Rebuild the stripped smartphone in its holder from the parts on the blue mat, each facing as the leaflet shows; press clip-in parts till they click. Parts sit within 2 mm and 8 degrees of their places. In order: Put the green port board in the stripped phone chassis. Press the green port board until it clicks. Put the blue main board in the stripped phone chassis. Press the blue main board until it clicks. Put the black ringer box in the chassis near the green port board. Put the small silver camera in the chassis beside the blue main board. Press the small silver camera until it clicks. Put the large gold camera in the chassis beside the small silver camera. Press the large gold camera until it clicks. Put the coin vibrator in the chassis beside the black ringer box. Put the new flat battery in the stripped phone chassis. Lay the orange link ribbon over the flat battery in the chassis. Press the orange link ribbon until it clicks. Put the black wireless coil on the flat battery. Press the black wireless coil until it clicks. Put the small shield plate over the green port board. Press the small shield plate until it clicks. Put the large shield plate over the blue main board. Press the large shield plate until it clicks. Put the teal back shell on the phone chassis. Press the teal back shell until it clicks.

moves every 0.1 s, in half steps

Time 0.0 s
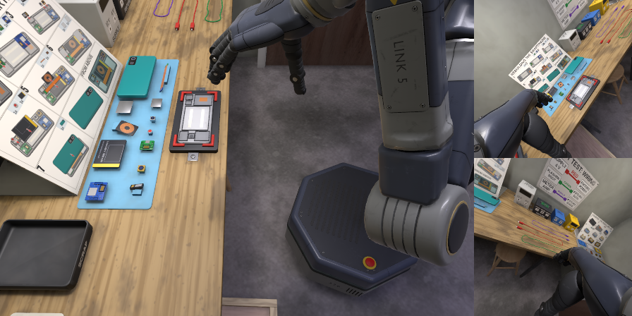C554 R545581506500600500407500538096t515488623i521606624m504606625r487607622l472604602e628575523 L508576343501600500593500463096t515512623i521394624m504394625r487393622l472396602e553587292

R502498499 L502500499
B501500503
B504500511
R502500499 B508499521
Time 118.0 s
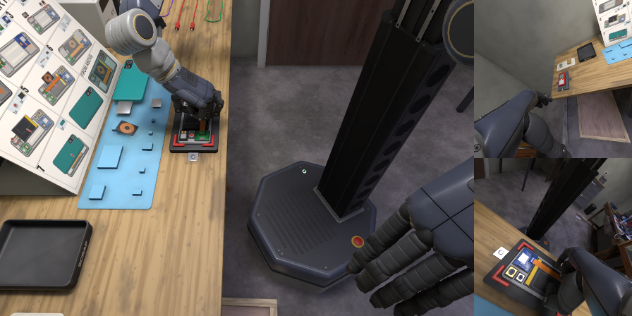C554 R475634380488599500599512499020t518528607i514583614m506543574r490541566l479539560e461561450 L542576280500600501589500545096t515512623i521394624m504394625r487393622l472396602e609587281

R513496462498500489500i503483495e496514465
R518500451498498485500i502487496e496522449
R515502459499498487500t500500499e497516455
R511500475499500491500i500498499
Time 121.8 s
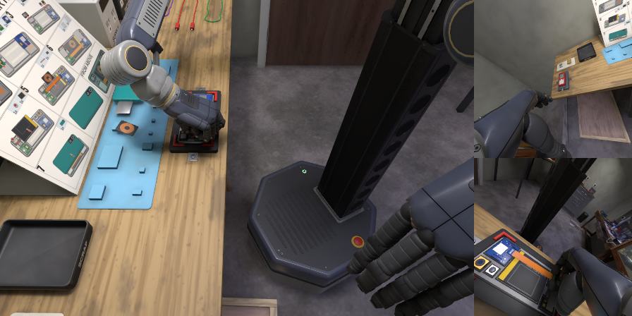C554 R479639370500600501600500500002t518535605i518560607m507543574r490540565l479539559e461568438 L542577280500600501589500545096t515512623i521394624m504394625r487393622l472396602e609587281

Rr500500497
Rt500503499m500500497r500500497
Rt500502500i500498500m500500497r500500497l501500498
R503498501t500501500i500499500m500500497l500501498
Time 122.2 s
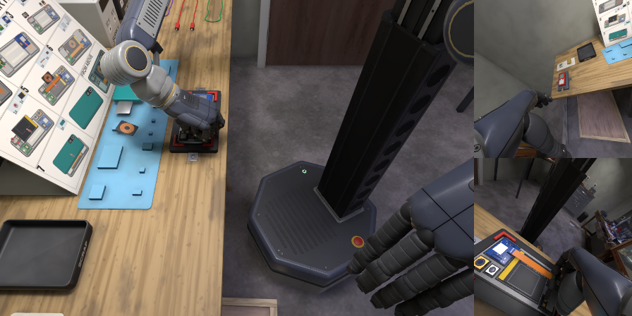C554 R479639370500600501600500500001t518535606i518560607m507543569r490540561l479539555e461568438 L542577280500600501589500545096t515512623i521394624m504394625r487393622l472396602e609587281

Rr500501498
Rt500502499m500501499
hold
hold
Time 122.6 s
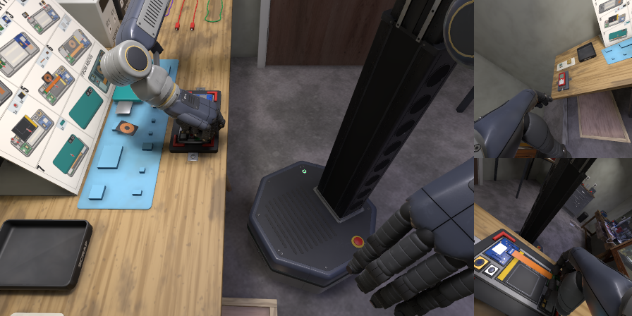C554 R479639369500600501600500500001t518536606i518560608m507544567r490541560l479540554e461568438 L542577280500600501589500545096t515512623i521394624m504394625r487393622l472396602e609587281

R502498503i500498499
R502496503
hold
hold
hold
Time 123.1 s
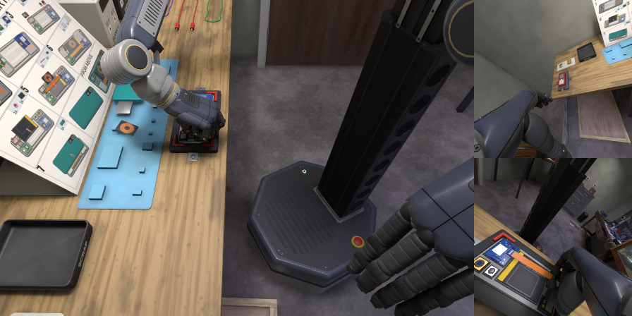C554 R479639370500600500600500500001t518536606i518560608m507544567r490541560l479540554e461568438 L542577280500600501589500545096t515512623i521394624m504394625r487393622l472396602e609587281

R501500502497500499500
hold
R501500502496502500500
R501498502494502501500
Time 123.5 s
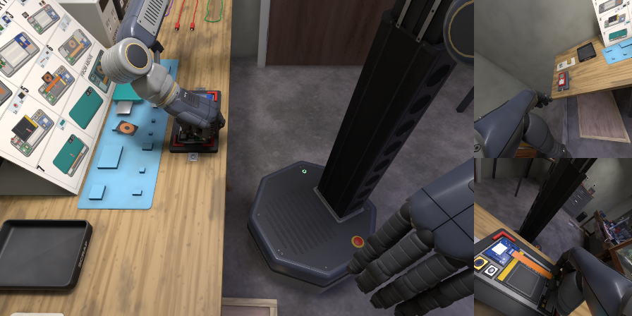C554 R479639369500600498600500499001t518536606i518560608m507544567r490541560l479540554e461569439 L542577280500600501589499545096t515512623i521394624m504394625r487393622l472396602e609587281

R502498503496500500500
hold
R501500502
hold
hold
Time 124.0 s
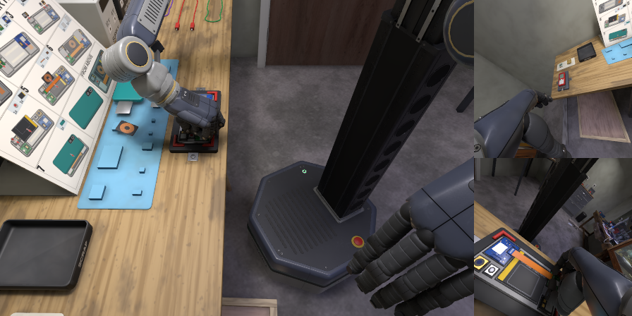C554 R479639369500600497600500499001t518536606i518560608m507544567r490541560l479540554e461569440 L542577280500600501589499545096t515512623i521394624m504394625r487393622l472396602e609587281

R499498503498504501500
R499498503498506501500
R499498503500504500500
R499500503500504500500
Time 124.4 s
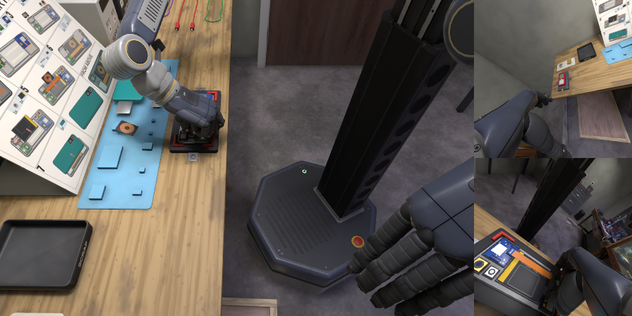C554 R479639369500600496600500496001t518536606i518560608m507544567r490541560l479540554e461569442 L542577280500600501589500545096t515512623i521394624m504394625r487393622l472396602e609587281

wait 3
Rt500501500i500499500
Rt501500500i500499500
Rt500498500i500502500
Rt500497500i500503500
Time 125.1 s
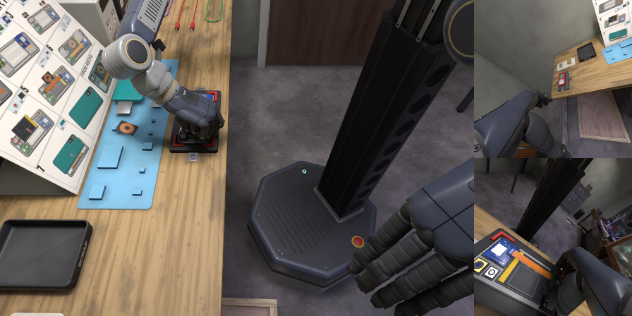C554 R479639369500600496600500495002t518535606i518560608m507544567r490541560l479540554e461569442 L542577280500600501589500545096t515512623i521394624m504394625r487393622l472396602e609587281

Rm500500501r500500501l500500501
Rt500497500m500500504r500500502l500500502
R501496502m500500505r500500503l500500503
R501490502m500500504r500500503
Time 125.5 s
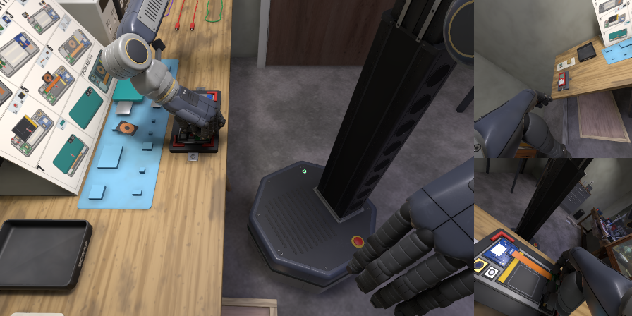C554 R479639369499600496600500495007t518532606i518563608m507544571r490541562l478540556e461569442 L542577280500600501589500545096t515512623i521394624m504394625r487393622l472396602e609587281

R498486513501500502500t500499501m500500503l500500502
R491486533502500508500r500500502
R486492547505500513500r500500502l500500501e499472531
R483500554507500517500e500468532
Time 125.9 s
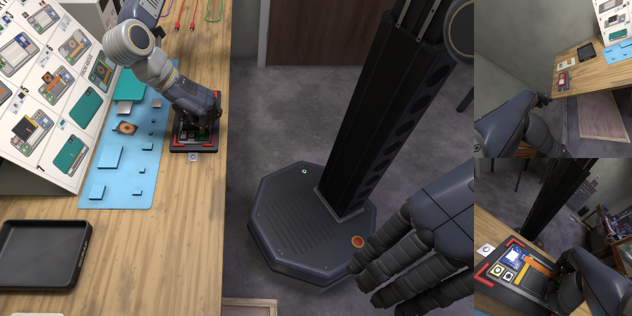C554 R476636377492600499600508495007t518531607i518563608m507544574r490541565l478540558e461565447 L542576280500600501589500545096t515512623i521394624m504394625r487393622l472396602e609587281

R486504545505500513500r500499501l501500501
hold
R500500504l500499501
Rl500499501
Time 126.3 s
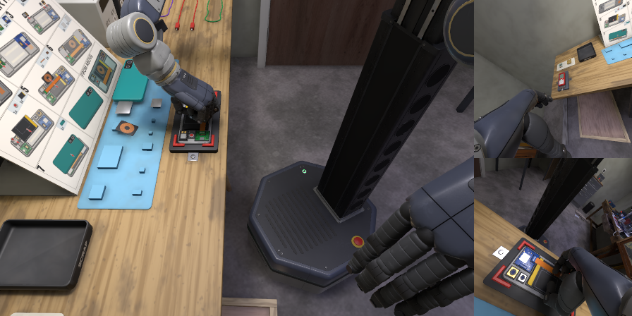C554 R474637381488599501599512495007t518531607i518563608m507544574r490540566l479539559e461563451 L542577280500600501589499545096t515512623i521394624m504394625r487393622l472396602e609587281

R501500502
hold
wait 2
R501504502
R501510502499500503500
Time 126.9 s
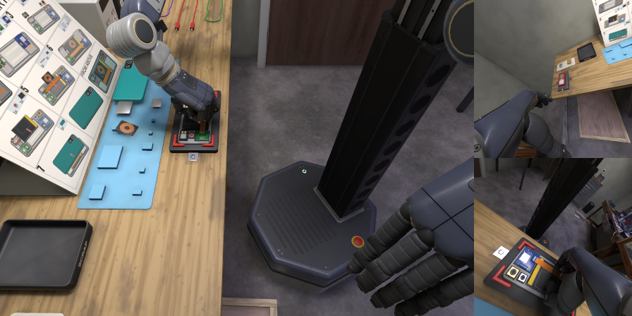C554 R474637381488599501599512495007t518531607i518563608m507544574r490540566l479539560e461563451 L542577280500600501589500545096t515512623i521394624m504394625r487393622l472396602e609587281

R503516501
R503520501
R499524503i499502502
R498526504i499504504
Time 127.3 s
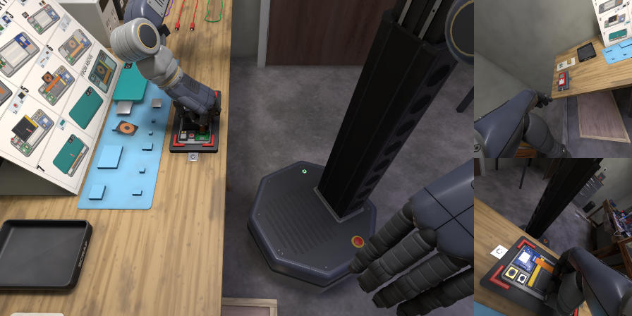C554 R475639381488599500599512495006t518531607i519559603m507544574r490540566l479539560e461565450 L542576280500600501589500545096t515512623i521394624m504394625r487393622l472396602e609587281

R496524505i498506506
Ri498507507
Ri497509509
Ri497510510
R495520503t499494503i496517510
R495504503t499488501i495526509
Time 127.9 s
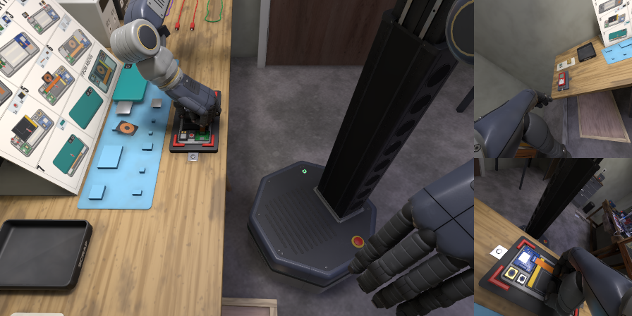C554 R475640381488599501599512496006t517531606i519559603m507544574r490540566l479539560e461565450 L542577280500600501589500545096t515512623i521394624m504394625r487393622l472396602e609587281

R493486504499502503500t498485501i494530508e499484505
R494480501498508501500t499492500i495529506
R488480500496520500500t500499499i497519502
R474480499491538501500i500500499
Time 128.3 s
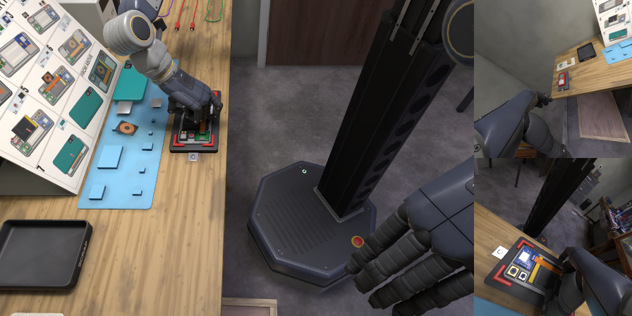C554 R472636381488599500599512488034t516518607i514590611m507544574r490540566l479539560e462563453 L541577280500600501589499545096t515512623i521394624m504394625r487393622l472396602e609587281

R460482498488552500500i502487497e515502549
R448488498484564500500i502485497e519506554
R441492497483572503500i502490498e524510558
R441496494484574505500i501495499e526506557
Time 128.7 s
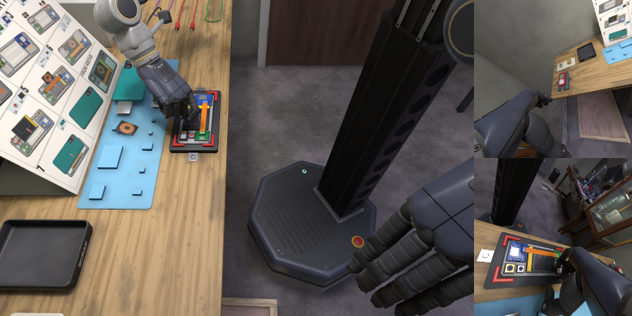C554 R463633379487599496586509449026t517519606i516577608m507544574r490540566l479539560e466564465 L542576280500600501589500545096t515512623i521394624m504394625r487393622l472396602e609587281

R443498493483574507500e525506548
R444500495484574509500e523496544
R446500494485572511500
R448502493491566512500
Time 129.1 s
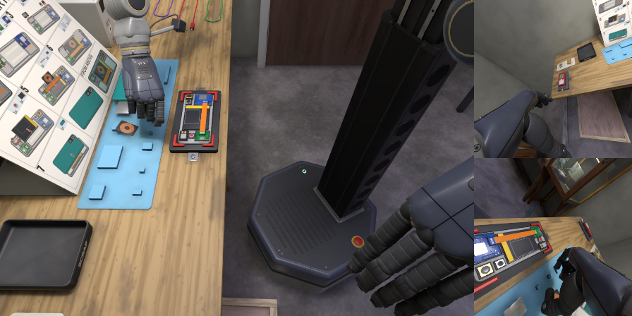C554 R449633378479598495543504410024t516520606i517574608m507544574r490540566l479539560e471563474 L542577280500600501589500545096t515512623i521394624m504394625r487393622l472396602e609587281

R453504495494560513500
R459506493494556513500e494486494
R463508491494554513500e497522490
R463508491495548512500
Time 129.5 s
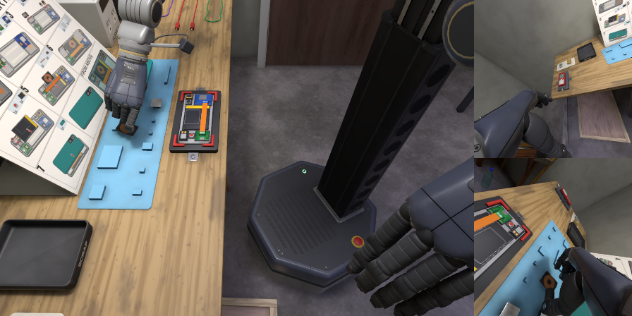C554 R437634376469595502493500400024t516520606i517574608m507544574r490540566l479539560e470561474 L542576280500600501589500545096t515512623i521394624m504394625r487393622l472396602e609587280

R471508494496536509500
R482510497500524507500
R493506500500512504500
hold
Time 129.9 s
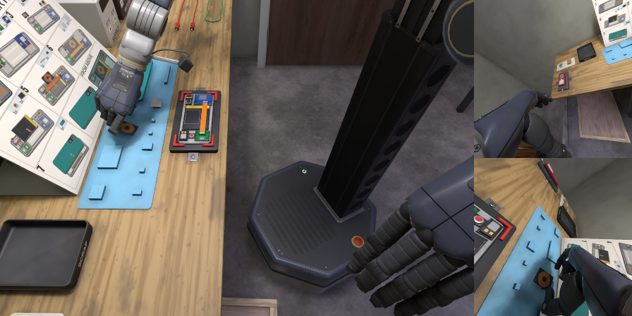C554 R433636376466594507474498404024t516520606i517574608m507544574r490540566l479539560e470569472 L541576280500600501589500545096t515512623i521394624m504394625r487393622l472396602e609587281

R503502501
hold
R501500502
hold
hold
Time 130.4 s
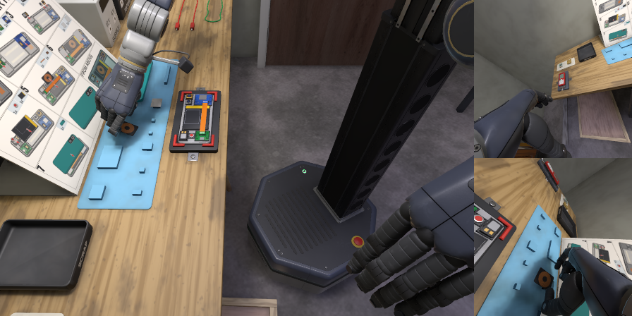C554 R433636375465594507474498404024t516520606i517574608m507544574r490540566l479539560e470570472 L542576280500600501589500545096t515512623i521394624m504394625r487393622l472396602e609587281

R501504502
R501510502503500501500
R503518501
R503522501503500501500
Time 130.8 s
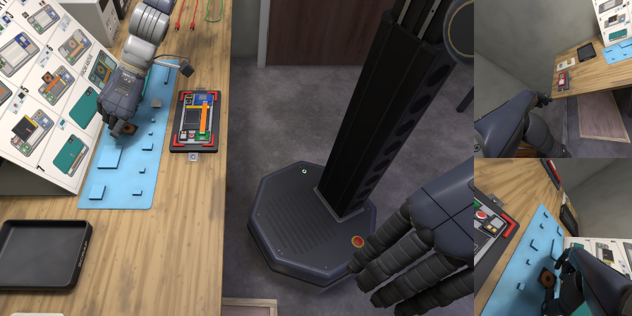C554 R433639376465593509474499403024t516520606i517574608m507544574r490540566l479539560e470571471 L542576280500600501589500545096t515512623i521394624m504394625r487393622l472396602e609587281

R501520502503500501500
R499512503
R501504502
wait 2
Rt500503500i500495500
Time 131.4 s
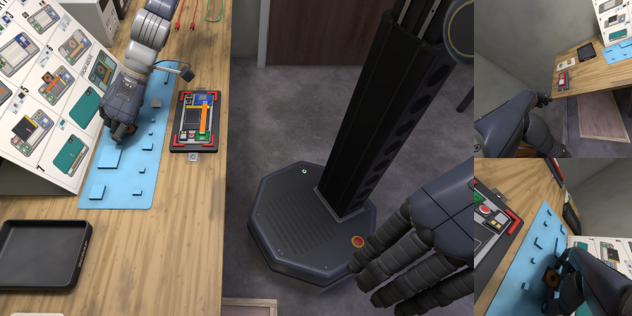C554 R432642376465593510474500403024t516520606i517574608m507544574r490540566l479539560e470573470 L542576280500600501589500545096t515512623i521394624m504394625r487393622l472396602e609587281

hold
Rt500503500i500495500
Ri500497500
Rt501503500
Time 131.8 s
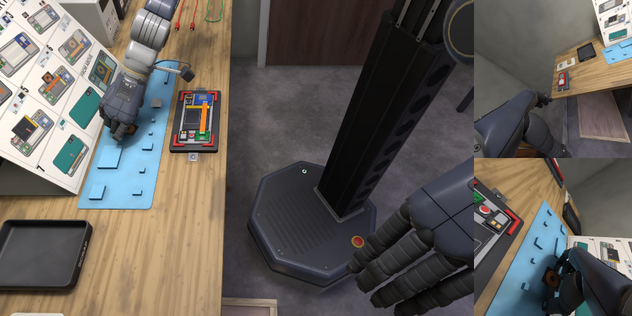C554 R432642376465593510474500403018t516523606i517568608m507544574r490540566l479539560e470573470 L542576280500600501589500545096t515512623i521394624m504394625r487393622l472396602e609588281

Rt501503500i500499500
Rt500500499
Rt500501499i501496499m500500498r500501498l500501498
Rm500500497r500500497l501500497
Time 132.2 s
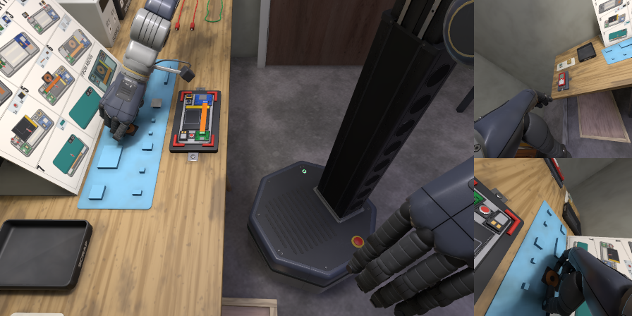C554 R433642376465593510474500403017t517523606i517567608m507544573r490540565l479539559e470573470 L542576280500600501589500545096t515512623i521394624m504394625r487393622l472396602e609588281

Rt500503500m500500497r500500497l501500497
Rt500503499m500500497r500500497l501500497
Rm500500497r500500497
Rm500500497l500501498
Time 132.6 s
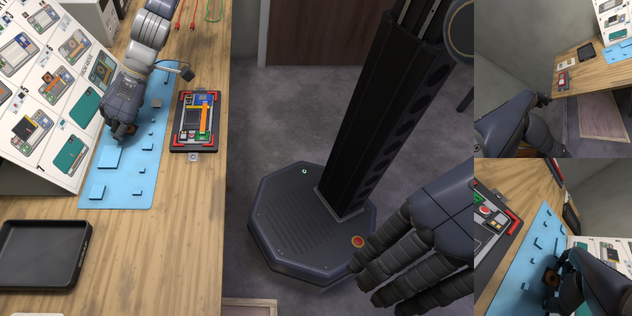C554 R433642376465593510474500403016t517524607i518567608m507544569r490540561l479539556e470573470 L542576280500600501589500545096t515512623i521394624m504394625r487393622l472396602e609588281

hold
R501496502i500496499m500500498r500501499l500501499
R504486502500502500500
R510474501500508500500
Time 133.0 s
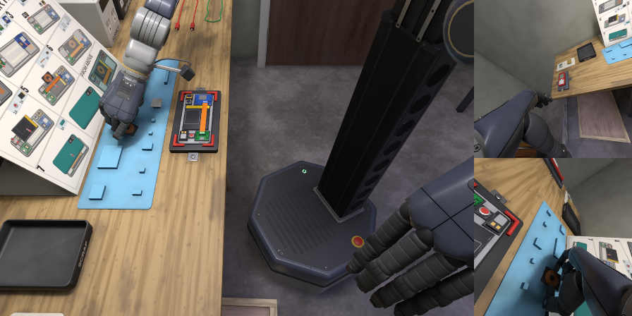C554 R433640376465593510473500404016t517525607i517567608m507544567r490541560l479541554e470572471 L541577280500600501589499545096t515512623i521394624m504394625r487393622l472396602e609588281

R523470503498522497500r499501499l500500499e502504499
R541470507497540490500e504520495
R554474510494554490500e507538489
R564482511491562489500e507548480
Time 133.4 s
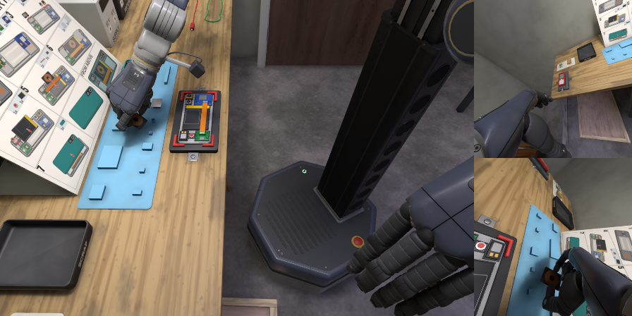C554 R441634377474595516448500415016t517525607i517567608m507544566r490541559l478541553e472577470 L542576280500600501589499545096t515512623i521394624m504394625r487393622l472396602e609587281

R567490512490566487500
R567494512489568488500
R568498514488568491500
R569504516487568494500e514556455
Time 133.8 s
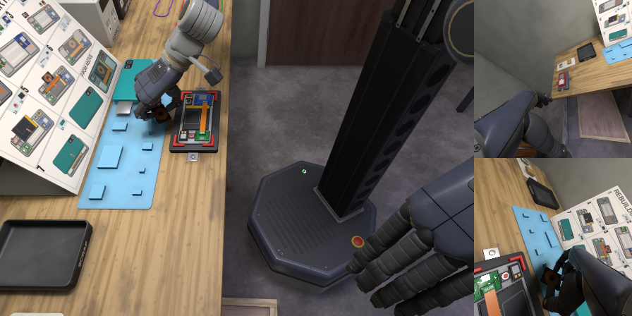C554 R456633380491598515413499451016t517525607i517567608m507544566r490541559l478541553e474590463 L542576280500600501589499545096t515512623i521394624m504394625r487393622l472396602e609587281

R566508515487564494500e517554453
R561512513488558495500e523556457
R550516511490548499500e524548465
R535518508495532499500
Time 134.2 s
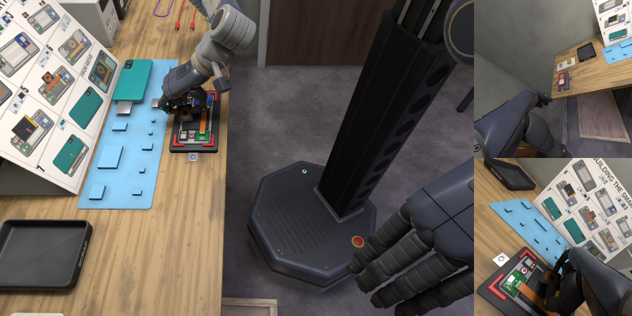C554 R469635382498600507400499494016t517525607i517567608m507544566r490541559l478541553e479601455 L542576280500600501589499545096t515512623i521394624m504394625r487393622l472396602e609587281

R519514505497516499500
R509508504499506498500
hold
hold
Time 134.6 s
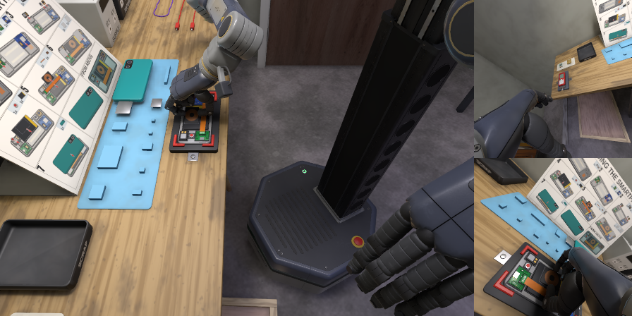C554 R472637383500600505400500501016t517525607i517567608m507544566r490541559l478541553e481604454 L542577280500600501589499545096t515512623i521394624m504394625r487393622l472396602e609587281

R501500502
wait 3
R501500502
R499502503500502500500
R500504504
R500506504499502503500
